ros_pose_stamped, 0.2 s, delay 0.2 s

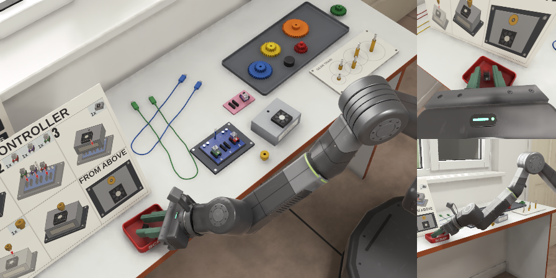R 588 627 768, 77 35 -53, 42 -91 0, 27. Camera 64 1062 1980, 37 -47 -80, -79 -61 0
pose: {position: {x: 0.5876, y: 0.6273, z: 0.7683}, orientation: {x: -0.856, y: -0.186, z: -0.472, w: 0.102}}
gripper: {position: 0.0267}

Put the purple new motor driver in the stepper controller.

pose: {position: {x: 0.5877, y: 0.6216, z: 0.8027}, orientation: {x: -0.868, y: -0.112, z: -0.466, w: 0.131}}
